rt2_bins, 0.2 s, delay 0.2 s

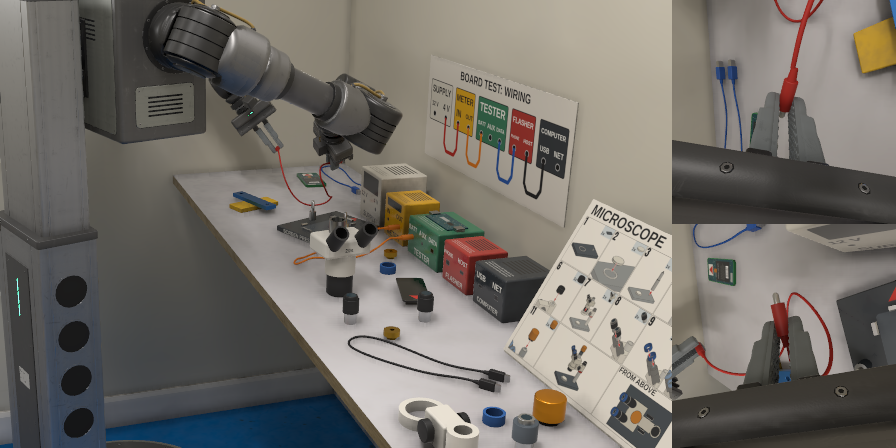R 627 55 144, 45 52 -73, -2 -81 -59, 10. L 630 287 135, 42 -46 -78, -67 42 -61, 10. Base. Camera -794 -1655 716, 61 73 -31, 77 -64 3

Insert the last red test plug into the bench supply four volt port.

0 122 93 117 117 128 113 255 138 92 136 130 93 107 255 128 128 128
